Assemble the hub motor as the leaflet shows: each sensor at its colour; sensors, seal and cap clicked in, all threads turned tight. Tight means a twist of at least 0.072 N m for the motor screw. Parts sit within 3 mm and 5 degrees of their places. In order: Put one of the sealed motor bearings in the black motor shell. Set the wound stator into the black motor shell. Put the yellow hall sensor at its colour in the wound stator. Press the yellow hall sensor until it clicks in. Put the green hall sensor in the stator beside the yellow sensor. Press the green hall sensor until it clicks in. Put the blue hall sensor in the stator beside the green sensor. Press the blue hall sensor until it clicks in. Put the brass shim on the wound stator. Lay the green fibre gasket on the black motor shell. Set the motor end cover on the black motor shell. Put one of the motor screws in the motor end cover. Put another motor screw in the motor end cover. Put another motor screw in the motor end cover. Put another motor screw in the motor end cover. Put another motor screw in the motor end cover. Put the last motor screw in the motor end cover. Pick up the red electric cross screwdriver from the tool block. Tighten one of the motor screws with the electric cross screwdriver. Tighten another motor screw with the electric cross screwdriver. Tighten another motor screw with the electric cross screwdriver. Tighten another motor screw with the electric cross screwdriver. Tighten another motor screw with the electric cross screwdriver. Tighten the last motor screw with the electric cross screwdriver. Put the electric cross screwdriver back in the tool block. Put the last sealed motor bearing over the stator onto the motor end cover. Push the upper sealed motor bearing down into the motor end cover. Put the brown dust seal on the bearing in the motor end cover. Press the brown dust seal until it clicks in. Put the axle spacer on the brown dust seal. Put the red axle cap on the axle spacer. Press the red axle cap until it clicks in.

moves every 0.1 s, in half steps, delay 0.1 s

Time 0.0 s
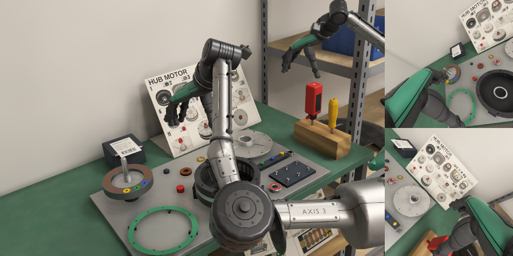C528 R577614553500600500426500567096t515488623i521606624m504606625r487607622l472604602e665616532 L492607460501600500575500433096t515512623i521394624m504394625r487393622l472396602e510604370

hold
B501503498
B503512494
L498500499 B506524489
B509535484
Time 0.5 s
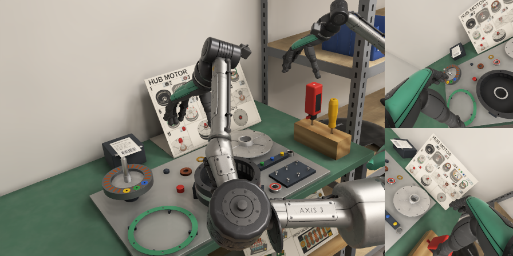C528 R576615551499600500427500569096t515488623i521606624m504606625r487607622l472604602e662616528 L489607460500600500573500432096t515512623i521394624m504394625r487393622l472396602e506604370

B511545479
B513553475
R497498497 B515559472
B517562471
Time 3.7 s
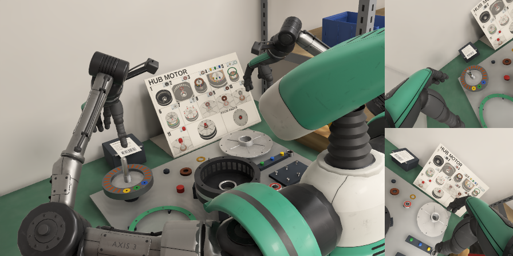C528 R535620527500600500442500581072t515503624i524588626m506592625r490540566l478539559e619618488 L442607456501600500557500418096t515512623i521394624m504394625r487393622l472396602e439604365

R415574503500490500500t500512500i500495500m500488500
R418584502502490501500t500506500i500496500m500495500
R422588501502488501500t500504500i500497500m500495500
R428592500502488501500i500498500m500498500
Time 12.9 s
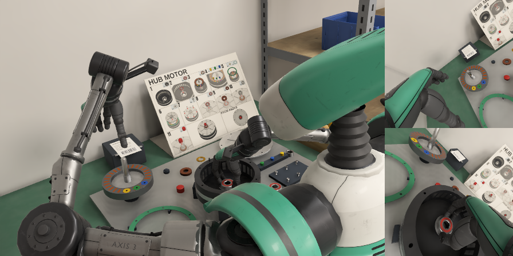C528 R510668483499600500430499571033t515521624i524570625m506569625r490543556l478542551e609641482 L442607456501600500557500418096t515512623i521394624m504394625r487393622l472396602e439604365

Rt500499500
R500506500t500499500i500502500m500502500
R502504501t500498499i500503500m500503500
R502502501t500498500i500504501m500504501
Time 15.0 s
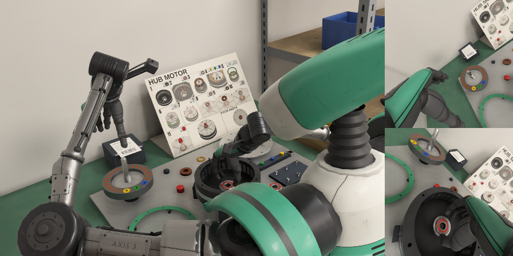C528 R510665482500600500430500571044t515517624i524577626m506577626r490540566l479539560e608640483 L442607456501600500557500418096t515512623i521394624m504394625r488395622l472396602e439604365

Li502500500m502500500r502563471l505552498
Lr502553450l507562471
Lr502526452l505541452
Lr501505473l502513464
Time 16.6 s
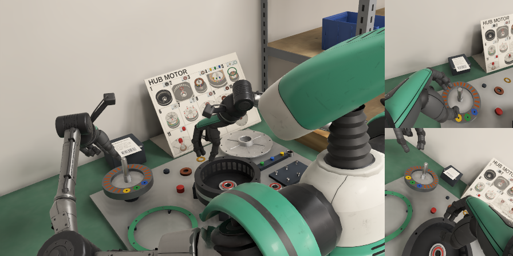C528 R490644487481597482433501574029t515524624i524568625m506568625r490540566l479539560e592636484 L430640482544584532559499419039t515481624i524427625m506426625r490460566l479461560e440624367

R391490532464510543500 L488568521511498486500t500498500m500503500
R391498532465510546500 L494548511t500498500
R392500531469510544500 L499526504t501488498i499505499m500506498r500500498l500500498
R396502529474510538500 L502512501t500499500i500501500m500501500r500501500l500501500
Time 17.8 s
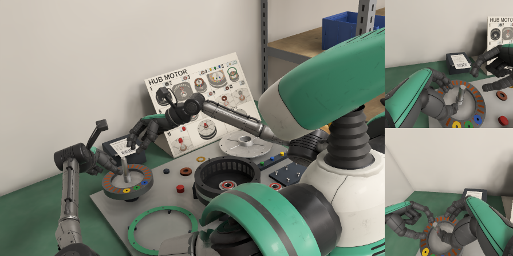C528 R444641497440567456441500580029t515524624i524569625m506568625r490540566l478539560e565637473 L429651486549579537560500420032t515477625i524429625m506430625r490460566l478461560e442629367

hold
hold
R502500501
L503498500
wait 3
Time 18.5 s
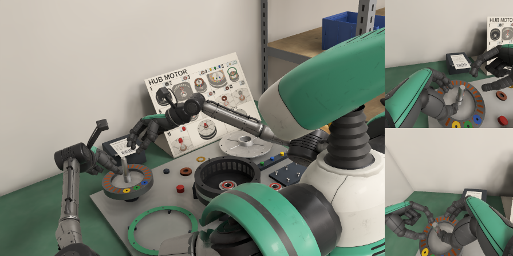C528 R444641498440567456441500580029t515524624i524569625m506568625r490540566l478539560e565637473 L429651486549579537560500420032t515477625i524429625m506430625r490460566l478461560e442629367

R488510493 L504516508
R476522485 L510532516
R467532481 L518542520
R468532479502500501500 L522540521
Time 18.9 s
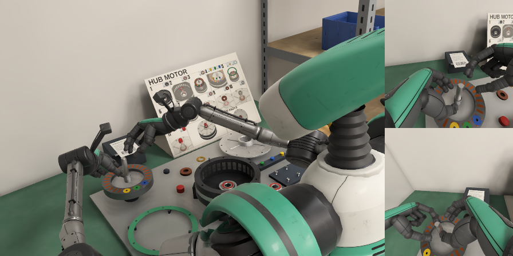C528 R439647495440567456440500580029t515524624i524569625m506568625r490540566l478539560e562638471 L431658489549579536560500420032t515477625i524429625m506430625r490460566l478461560e443632369

R475528480 L522536518
R483522486 L517526511
R489510491 L511512506
R497502497
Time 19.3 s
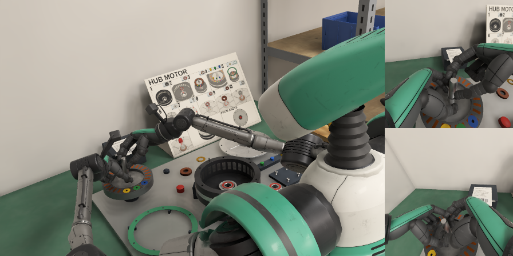C528 R436650492440567456440499580029t515524624i524569625m506568625r490540566l478539560e559639468 L434662491549579537560500420032t515477625i524429625m506430625r490460566l478461560e444634371

hold
Lm501499500
Rt500502500i500497500m500497500 Lt500496500i500502500m500503500
R500500500498500499500t500505500i500495500m500495500 L500500500t500494500i500504500m500505500
R500500497i500495500m500495500 Lt500494500i500504500
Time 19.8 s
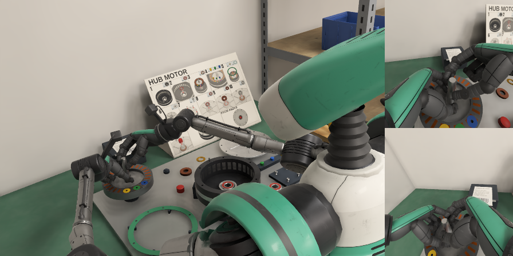C528 R436650492440567456441500580025t515526624i524566625m506566625r490540566l478539560e559638468 L434663491549579537560500420027t515474625i524431625m506432625r490460566l478461560e444634371

Rt500504500i500495500m500495500 Lt500495500i500504500m500505500
Rt500504500i500495500m500495500 Lt500495500i500504500m500505500
Ri500495500m500495500 Li500504500m500505500
Rt500504500i500494500m500495500 L500502500t500501500i500504500m500501500
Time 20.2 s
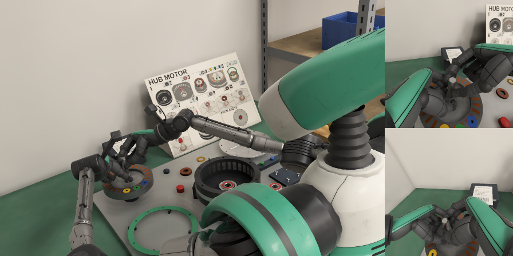C528 R436650492440567456441500580014t515531624i524559626m506560626r490540566l478539560e559638468 L434662491549579537560500420018t515470625i524437625m506437626r490460566l478461560e444634371

Rt500499500i500494500m500500499 Li500505500
Ri500496500 L501502498i500505500
R500500500t501516495i498493497m500491496r500500498l500500499 Lt500496499i500501500m500501500
Rt503531487i497485493m499484493r500500497l501500497 Lt502480494i499507497m500509497r500500498l501500499
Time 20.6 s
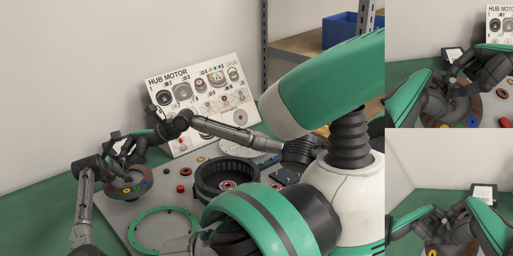C528 R436651492440567456441500580011t515531624i524557626m506559625r490540566l478539560e559638468 L434663492549579537560500420018t515471625i524439626m506437625r490460566l478461560e444634371

Rt503531487i497485493m499484493 Lt504465485i497515493m499516492r500500497l501500497
Rr500500497l501501497 Lt505457477i496521490m498522488r500500497
Rr500500497 Lt505459478r500500497l501500497
Rt504532486i496485493m500484493r500500497l500500498 Lm497521489r500500497
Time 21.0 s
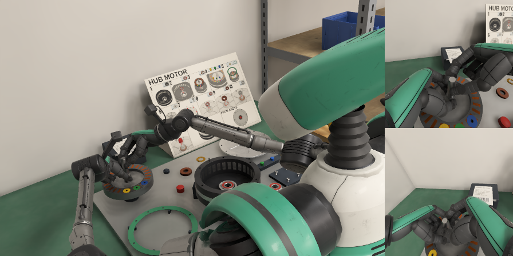C528 R436651492440567456440500580008t515533624i524556625m505557625r490540562l479540556e559638468 L434663491549579537560500420013t516467624i523440625m511438624r490460563l479461557e444634371

Rt504533485i496484493m500484492r500500497l500500498 Lr500500497l501500498
Rt504535483i496483492m501483491l500500498 Lr500500497l500500498
Rt505540479i496479490m502481489r500501497l500501498
R502498501t506540478i496479489m504480489l500501498 L497498497m498522489r500499497l500500498
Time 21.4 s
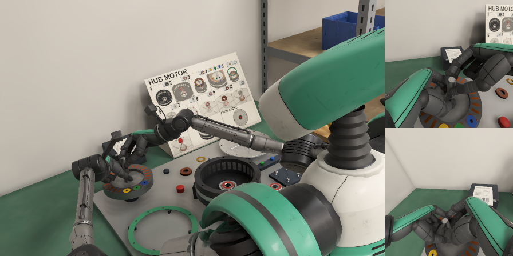C528 R436650492440567456440500580008t515533624i522556625m501557625r490540559l479540553e559638468 L435663491549579537560500420013t515467624i523440625m507437625r490460559l479461554e444634371

R502494501t505540478i497479489l500501498 L497496497
R502490501500500500500r499501498l500501498 L497494500
R502486501 L498490499r499499499l500499499
R502484501 L497488497
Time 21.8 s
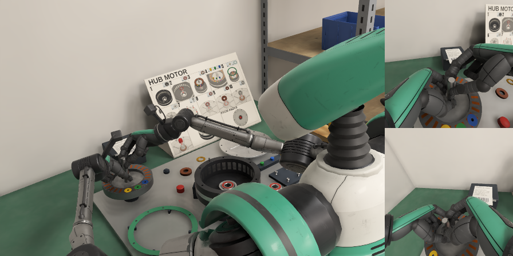C528 R436650492441568456441500580008t515534624i523556625m504557625r490542556l478542551e559638468 L435662492549579536560500420013t515467624i522440625m505438625r490459557l479460552e444634371

R503480500t505539479m500479488r500502499 L497484497
R503476500 L498478496i498520491r500499499l500499499
R504472498 L498474496
R503468497 L498470496
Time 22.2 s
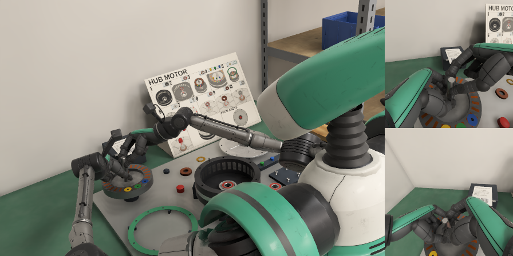C528 R436649492441568456441501580008t515534624i523557625m506557625r490543556l478542551e559637468 L435661492550579536559499420013t514467624i523441625m504438625r490458556l478459551e444634371

R504468495 L499470494
R504474495 L498476493
R506474499
Re505492507 L498488496
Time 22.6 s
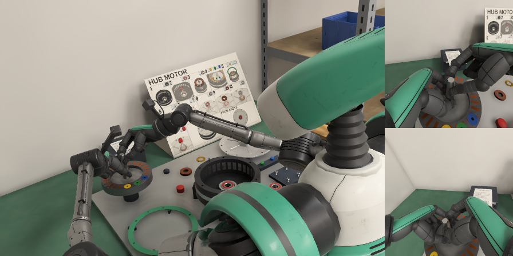C528 R435647492441568456441501580008t514534624i522556625m506557625r490543556l478542551e558636468 L435659492549579536559500420012t514467624i524441625m504438625r490458556l478459551e443633371

Rt507540478m498480488
R507484498
R507482498 L497488495
R506470499 L497476495
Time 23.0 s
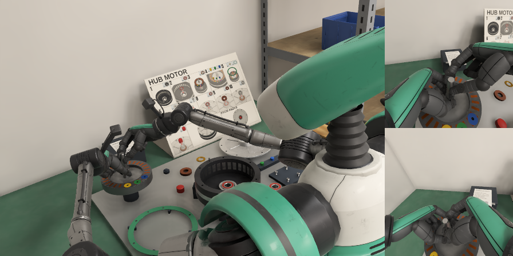C528 R435646492441568456441501580008t514534624i522557625m507558625r490543556l478542551e558636469 L435658492550579536559499420012t515467624i524441625m504438625r490458556l478459551e443633372

R506454499 L497462495
R507438498 L498446493
R508428496e500468513 L501436493
R515428497e511466522 L506436492
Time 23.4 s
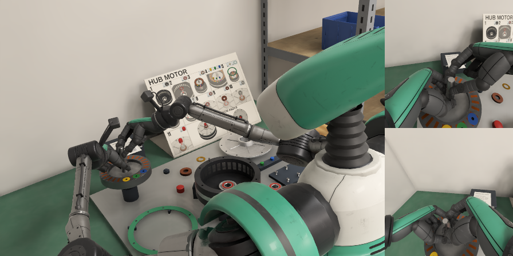C528 R436636492441568456441500580008t514534624i522556625m507558625r490543556l478542551e558632470 L434649492549579536560500420012t515467624i524441624m504438624r490458556l478459551e443630372

R527436496e521478525 L521446494
R548448495e537498528 L542456493e494484492
R566450492e550510531 L562458491
R583452490e563518531 L578462487503500500500
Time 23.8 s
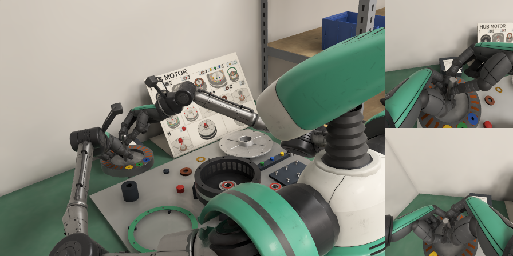C528 R443629491441568456441500581008t513534624i522556625m507558625r490543556l478542551e565630476 L442641491549579537560500420012t515467624i524442624m504438624r490458556l478459551e441626371

R593458488502498501500 L588466484
R595462488 L591472484
R595466488 L591476487
R594468489502500501500 L591478487501500498500
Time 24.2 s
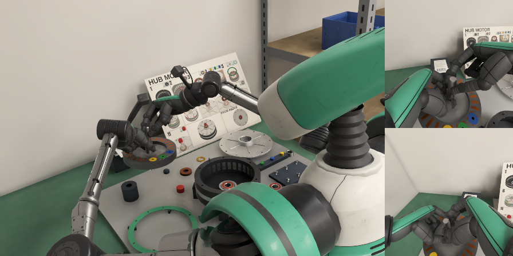C528 R462624489441568456441500580008t513534624i522556625m507558625r490543556l478542551e579636481 L460636489549579538560501420012t515467624i524442624m504439624r490458556l478459551e441626370

R597470489 L592480485503500500500
R598472487502498501500 L594482484t504460478i496518492r500499499l500499500
R598474487 L594484484
R597476489502498501500 L592488485501500498500e507498524
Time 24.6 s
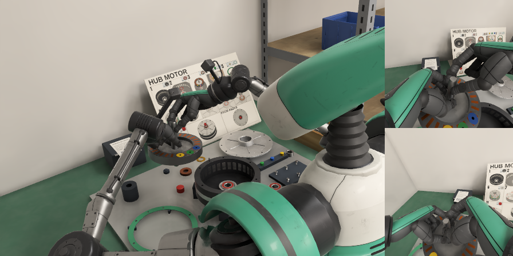C528 R481621486440568457440498580008t513534624i522556625m507558625r490543556l478542551e595639483 L480632487548579539560502420012t515467624i523441625m504439624r490457556l478458551e442627373

R596480491 L591490487e509498530
R593482488 L588492487501500498500e510500532
R589486490 L584496486
R580486491502500501500 L573496487
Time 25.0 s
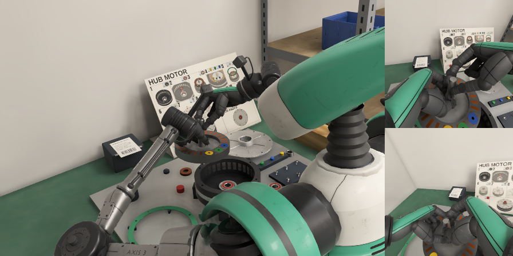C528 R500619484440568457440498580008t513534624i522556625m507558625r490543556l478542551e611641482 L498631485548578539560503420012t515467624i522441625m504439624r490457556l478458551e444626379

R569490492 L564502488500500500500
R555496493 L550506489
R542502496500498500500 L538512492
R526514500 L519524495
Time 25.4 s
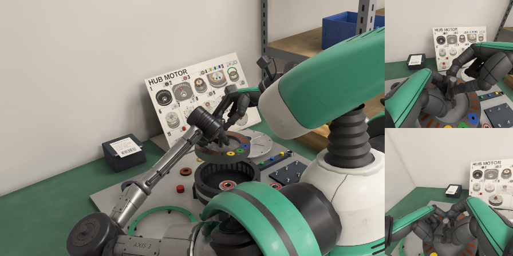C528 R511621483440568458440497580008t513534624i522556625m507558625r490543556l478542551e623641479 L510633483548578539560503420012t514467624i522441625m504439624r490457556l478458551e447628385

R513526500 L508536496
R504532501 L500542497
R503530500 L500540497t503459478m501520491
R504522501 L498532496
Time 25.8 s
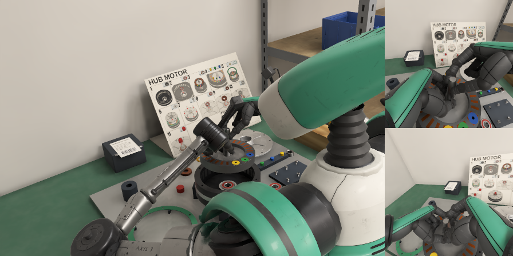C528 R512630483441568457440497580008t513534623i522556625m507558625r490543556l478542551e628644476 L511642483548578539560503420012t514467624i522441625m503439624r490457556l478458551e448632383

R504514501 L500522497501500498500
L500510497e495500493
R504492501
L497498497
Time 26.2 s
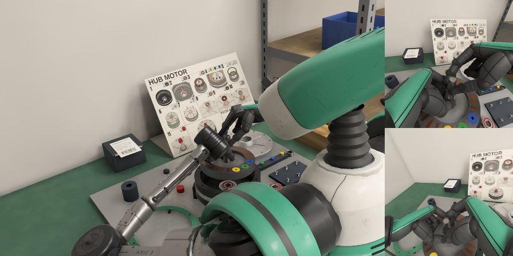C528 R512633483440568457440497580008t513534623i522556625m507558625r490543556l478542551e629646475 L511645483548578540560504420012t513467624i522441625m502439624r490457556l478458551e447633382

hold
R504488501503500500500
R500492500508500494500 L497504497506498492500
R493494499512498489500 L496508499513498485500
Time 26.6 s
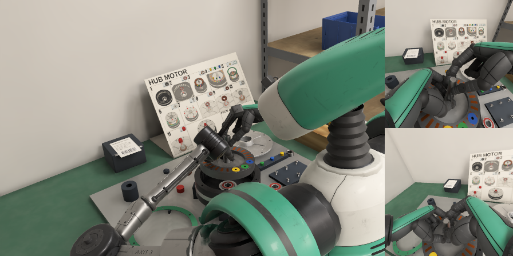C528 R512633483442570459440497580008t513534623i522556625m507558625r490543556l478542551e628645476 L511645483549577541560504420012t513467624i522441625m502439624r490457556l478458551e447634381

R491496498511498486500 L493508499513498485500
R494492501510500488500 L493506499510498488500
R500490500507500495500 L497502497506500492500
R503488500503500500500
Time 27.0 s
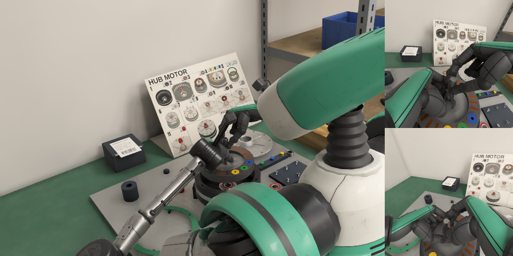C528 R510634483448578464439496579008t513534623i522556625m507558625r490543556l478542551e624644478 L510647484555569547561505421012t513467624i522441625m502439624r490457556l478458551e447638377

hold
Lt503459478m503521490
R502490501500500500500 L498498499500500497500
R500494503498500496500 L498502499498498493500
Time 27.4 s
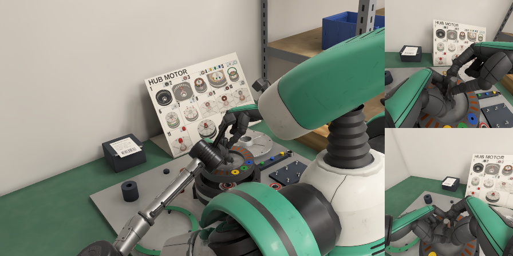C528 R510635483449578464439496579008t513534624i522556625m507557625r490543556l478542551e624644478 L510647484555569547561504421013t513467624i522441625m507438624r490457556l478458551e447638376

R497498503498498493500 L500506497498498490500m499520491
R497498503496498492500 L500508497498500490500
R499494502497500495500 L500504497498500493500
R502492501 Lt510464481i499514494m493522489
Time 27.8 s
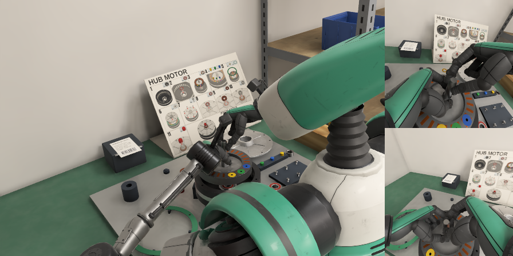C528 R509636483453579461438501578008t510535623i522556625m507558625r490543556l478542551e621643479 L510649484559567545562498421000t509456620i521450621m510442624r490457556l478458551e447639376

L493498496t509471484i499510497m494520490
Rt510529484i497481491m498482491 Lt510476486i499508497m495518491
R501514496m498481490 Lm495519490
Rt504490506i502509505m500500502r500497511l501497509 Lt510476486i499509496m496521489
